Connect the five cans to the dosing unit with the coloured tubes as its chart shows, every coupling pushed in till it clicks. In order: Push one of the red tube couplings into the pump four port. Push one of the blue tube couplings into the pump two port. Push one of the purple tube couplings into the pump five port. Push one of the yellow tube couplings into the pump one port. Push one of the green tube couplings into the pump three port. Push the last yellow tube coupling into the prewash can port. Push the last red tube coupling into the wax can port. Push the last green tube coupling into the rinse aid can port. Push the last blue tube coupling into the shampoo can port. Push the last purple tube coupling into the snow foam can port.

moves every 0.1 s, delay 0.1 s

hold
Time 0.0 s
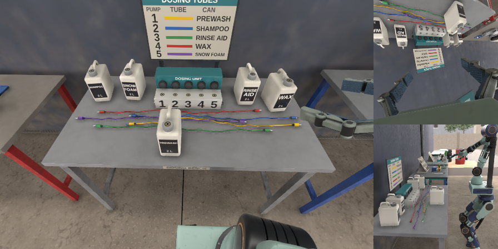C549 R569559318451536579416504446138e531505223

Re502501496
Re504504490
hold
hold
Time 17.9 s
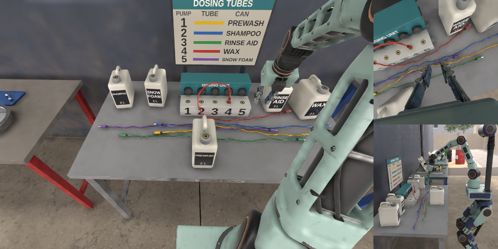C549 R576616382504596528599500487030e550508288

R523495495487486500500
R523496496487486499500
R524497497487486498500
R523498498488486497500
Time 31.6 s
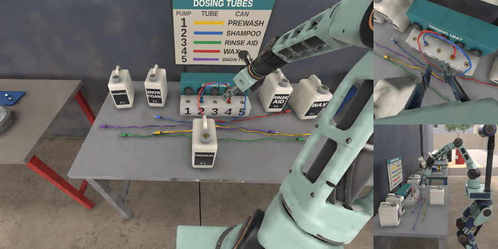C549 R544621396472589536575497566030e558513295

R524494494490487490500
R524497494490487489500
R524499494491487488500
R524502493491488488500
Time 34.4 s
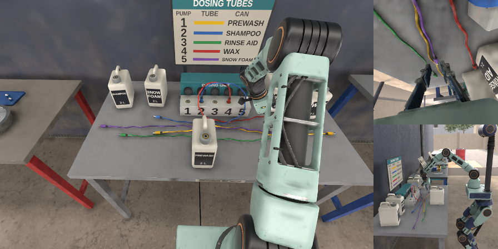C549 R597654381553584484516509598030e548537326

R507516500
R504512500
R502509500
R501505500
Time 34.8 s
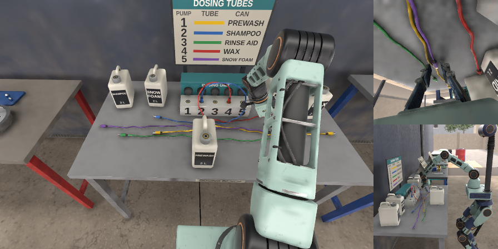C549 R600660381552584482516511598030e551542329

hold
hold
R500500500500500500470
hold
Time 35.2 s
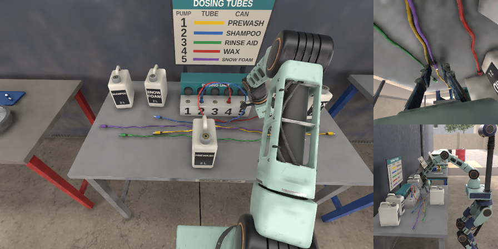C549 R600661381552584482516511598030e551543329

hold
hold
hold
hold
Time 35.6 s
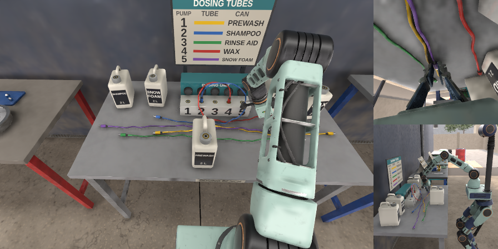C549 R600661381552584482516511598014e551543329

hold
hold
R496486501500501501500
R491472502500503502500
R490471503502509505500
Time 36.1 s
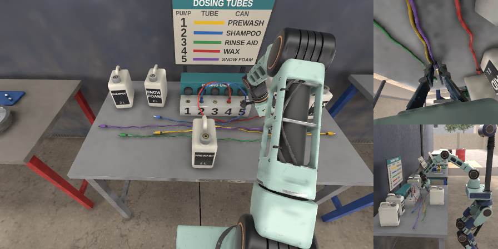C549 R599657381551584482517511598014e551542328

R493479504502514508500
R496485505503516510500
R496489505504516510500
R496490505505516510500
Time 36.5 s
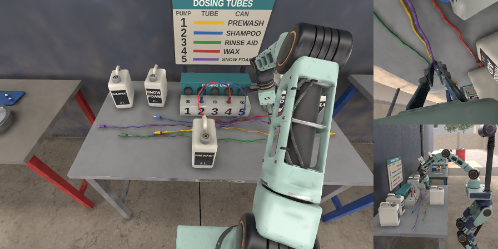C549 R595648383537590477535510593014e554539326

R496491505506516510500
R496491505507516510500
R496492506507515509500
R495492506507515509500
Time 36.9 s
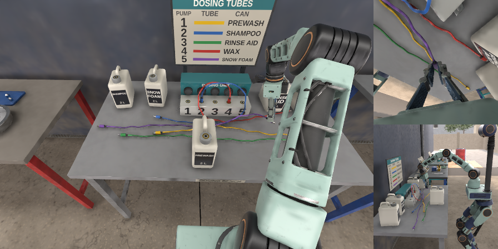C549 R594644386518596479555508583014e560539324

R495492506508515509500
R494492506509515509500
R494492506510514508500
R494493506510514508500
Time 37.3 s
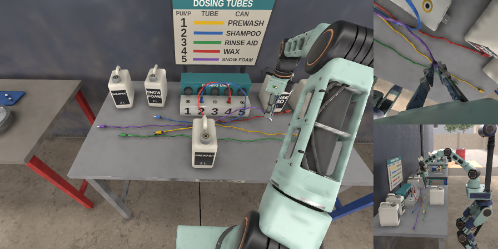C549 R591641388502599488571507570014e565537320

R493493506511514508500
R492493506511514507500
R492493506511514506500
R491493507512514506500
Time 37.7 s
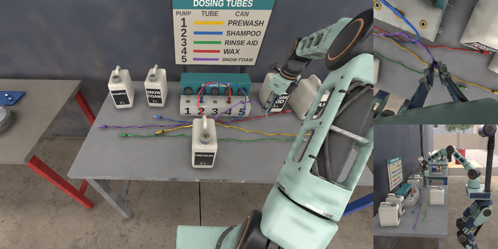C549 R588638391491599506584505554014e568531313

R491493507513513506500
R491493506513512505500
R490494507514512505500
R489494508514512505500
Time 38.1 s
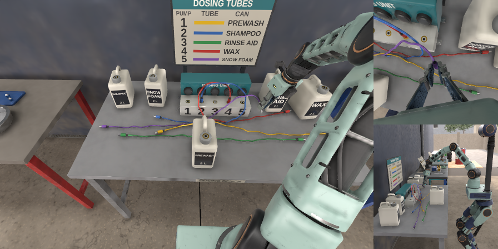C549 R584635394487595527593503538014e569524305

R489494509515511505500
R489495509516510504500
R488496509516509503500
R488496510517505503500
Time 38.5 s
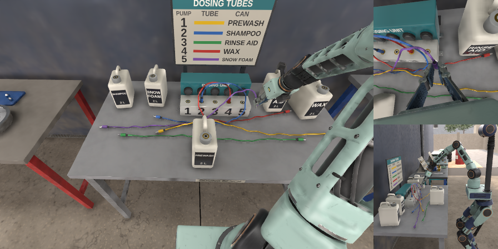C549 R579633398488586550598501522014e570519296

R488497511518500503500
R490499512518495504500
R490501514517492504500
R492505516516491505500
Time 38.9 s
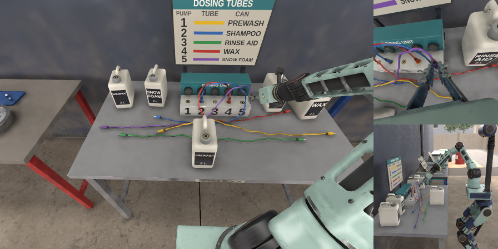C549 R574632403484570569597500523014e585525288

R493509517514491505500
R495512516510494503500
R496514514506497502500
R496510508
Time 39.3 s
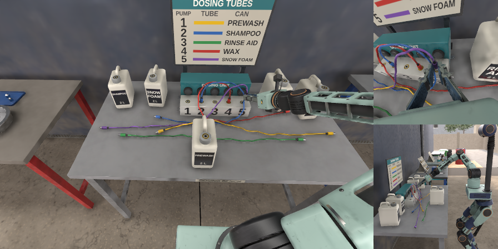C549 R571636410473557578594500533014e606547283

hold
R499500500
hold
hold
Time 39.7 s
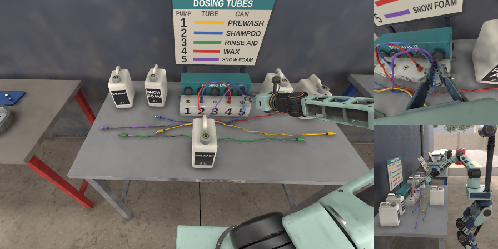C549 R571638411472556578594500533014e608552284

hold
hold
R500504500502500501500
R500507500504500502500
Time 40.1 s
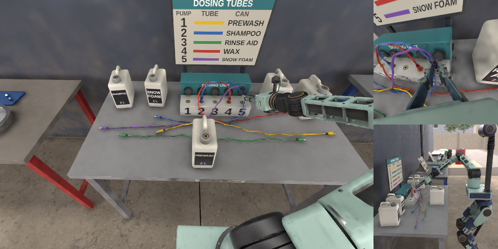C549 R571638411472555578594500533014e608552284

R500507500505500503500
R500505500504500502500
R500505500503500501500
R500506500
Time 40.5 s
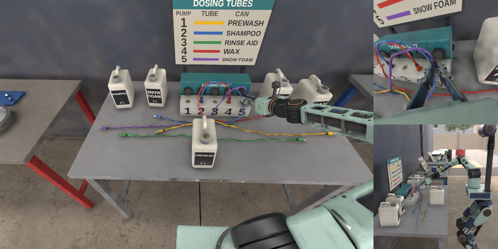C549 R571641411471550582594501533014e613562281

R500508500
R500509500
R500513499
R500516499499500500500
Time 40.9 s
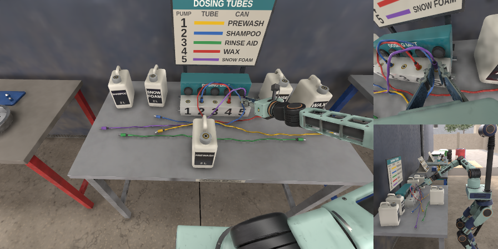C549 R571643411470548582594501533014e615567281

R500517499
R500519498
R500519499
hold
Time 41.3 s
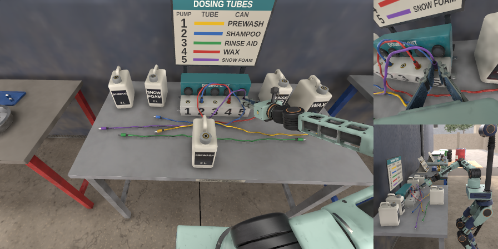C549 R571645412470546584594501533014e617572280

R500514499
R500509500
R500506501
R500503501
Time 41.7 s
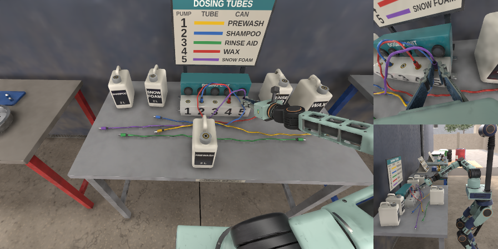C549 R571644412470547583594501533014e616571280

hold
hold
R500508500
R500513499
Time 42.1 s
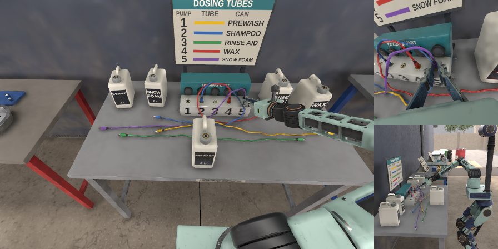C549 R571644412470548582594501533014e616569281

R500518498
R500522498
R500523498
hold
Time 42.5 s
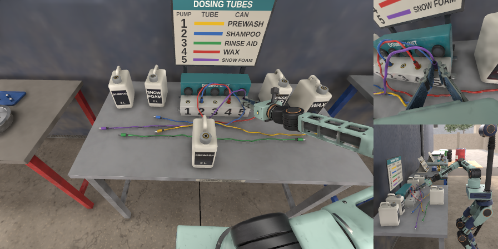C548 R571645412470545584594501533014e617573280

hold
R500522499
R500516499
R500510500
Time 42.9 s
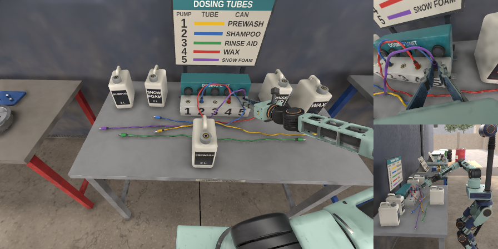C548 R571645412470545584594501533014e617574280

R500506501
R500504501
R500503501
hold
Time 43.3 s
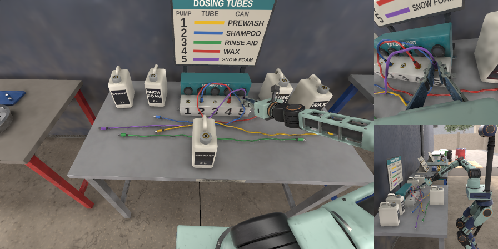C549 R571644411470548582594501533014e616568281

hold
hold
R500504500499500500510
hold
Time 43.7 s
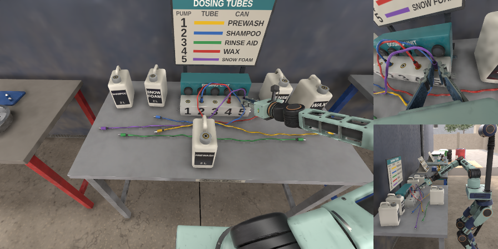C549 R571644411470549582594501534014e615568281

hold
hold
R500502500
R500499500
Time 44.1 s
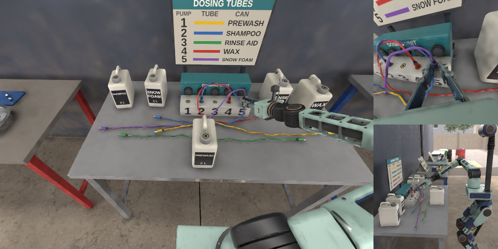C549 R571644411470549582594502533023e615568281

R499497500
hold
hold
hold
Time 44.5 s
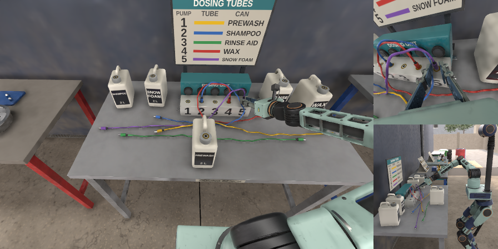C549 R571643411470549582594502533024e615566281

R500501500500500500476
hold
hold
hold
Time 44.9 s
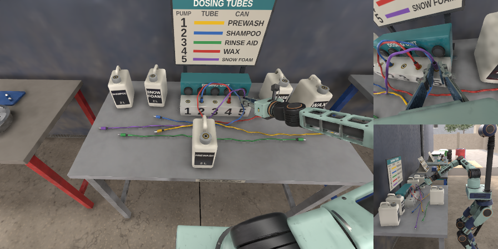C549 R571644411470549582594502533014e615566281

hold
hold
R500501500
R500505500
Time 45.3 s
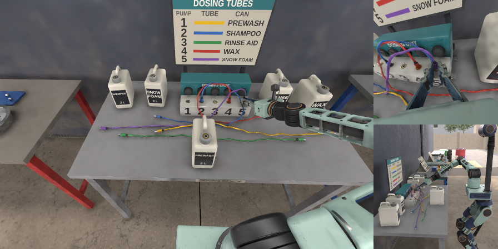C549 R571644411470549582594502533013e615566281

R500510500
R500515500
R500519500
R501519500
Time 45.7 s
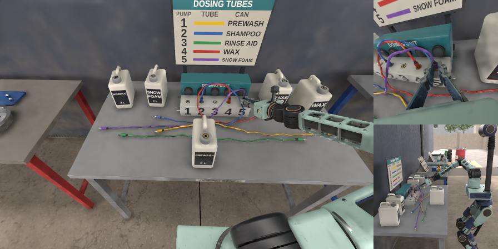C549 R571645412470547583594501534014e616570281

R501516500
R501511500
R500506500
R500502500
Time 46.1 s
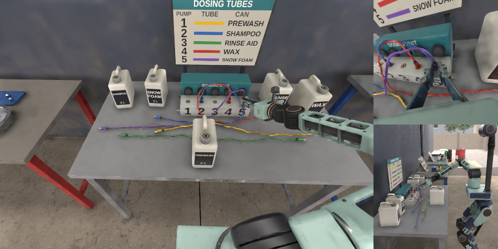C549 R571645412469547583594502534013e616571280

R500500500
hold
hold
R501500500500500499510
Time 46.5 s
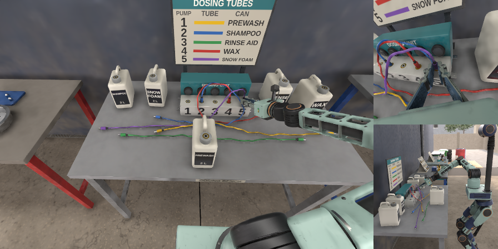C549 R570644411470549582594502533013e615567281

hold
hold
hold
R498500501
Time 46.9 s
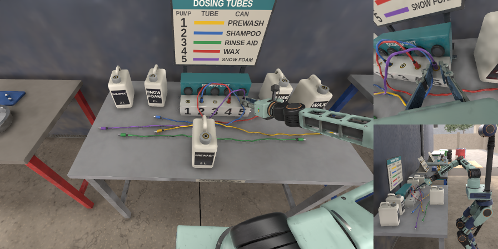C549 R571644411470549582594501533024e615566281

R497499503
R497498503
R499499502
hold
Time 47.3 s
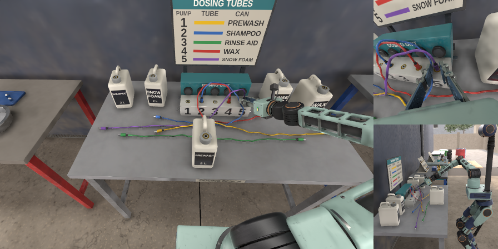C549 R570644412470549582594501533024e614566282

R500501500500500500476
hold
R500500500
hold
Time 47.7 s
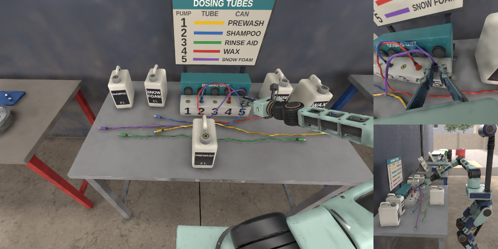C549 R570644412470549582594501533014e614566282

hold
hold
R500501500
R501504500
R501508499
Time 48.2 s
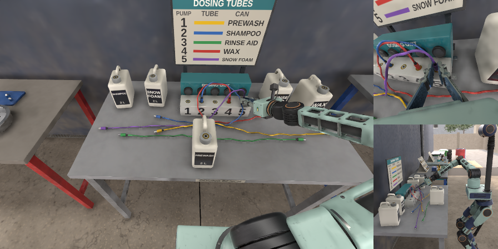C549 R570644412470549582594501533014e614566282

R501513499
R501517498
R501516498
hold
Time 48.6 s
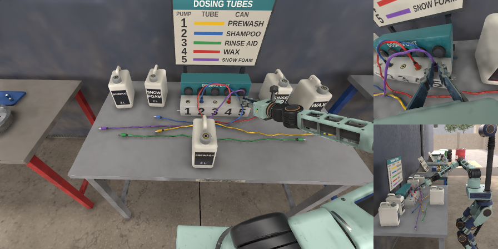C549 R570645413470547583594501533014e616570282

R500510499
R500505500
R500501500
R500499500
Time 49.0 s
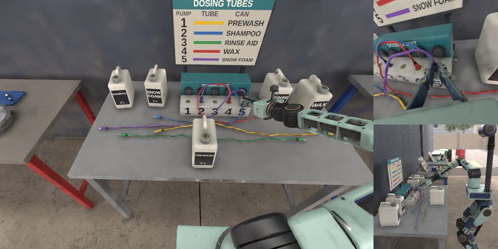C549 R570644412470548582594501533014e615569281

R500499500
hold
R500499500
hold
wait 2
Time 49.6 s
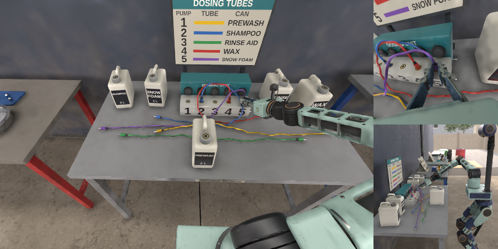C549 R570644412470550582594501533014e614566282

R500498500
hold
hold
R500498500501500500516
hold
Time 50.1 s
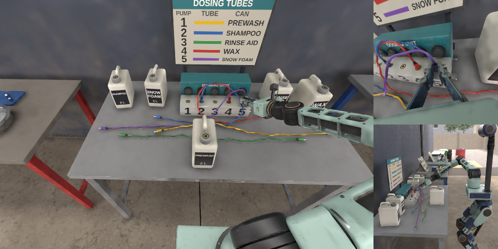C549 R570644412470550581594502533014e614565282

hold
hold
hold
hold
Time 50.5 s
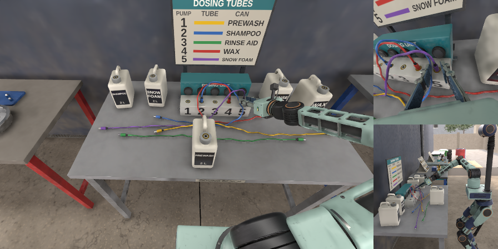C549 R570644412470549582594501533030e614566282

R502497493
R507490480
R517485471497499499500
R529484469491497497500
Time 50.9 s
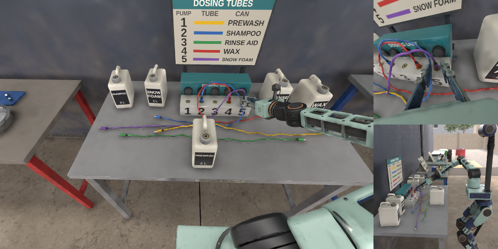C549 R572641407470550582594501533030e615561274

R533489474487495495500
R534493481484495493500
R531496487483494493500e464452523
R530496491483494492500e465463528
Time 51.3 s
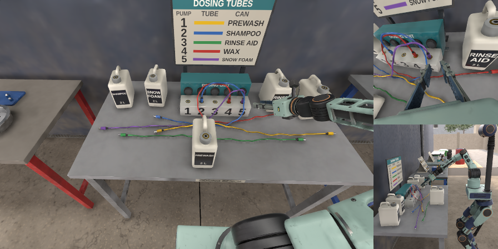C549 R584637397470564571592501538030e607544274

R531495492483494491500e470475529
R531497492483493491500
R530498493484492491500
R530499493484492490500
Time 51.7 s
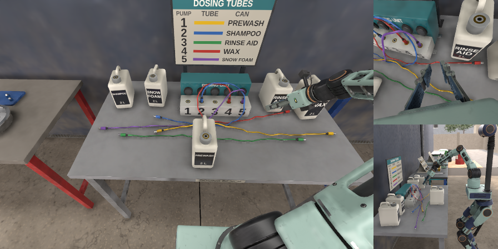C549 R597635393472582550588501547030e596533284

R529499493485492489500
R528500494486491489500
R528501494486490489500
R527501495487489489500
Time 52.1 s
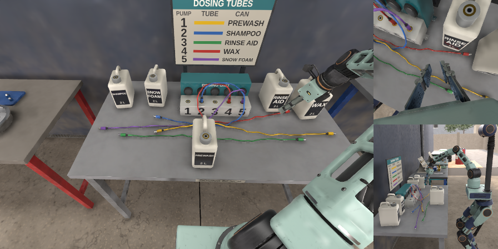C549 R610635390479594528581500558030e591535295

R525501495488488489500
R525501494489488489500
R524502494490488489500
R523502495491488488500
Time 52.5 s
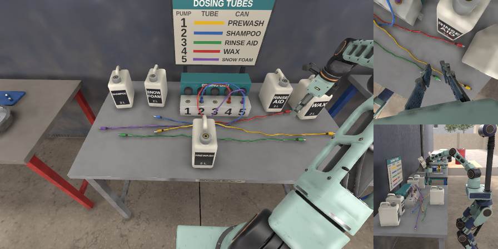C549 R621635387491599508570501572030e588541305

R522502495491487488500
R521502495492487488500
R521503494493487488500
R520503494493486487500
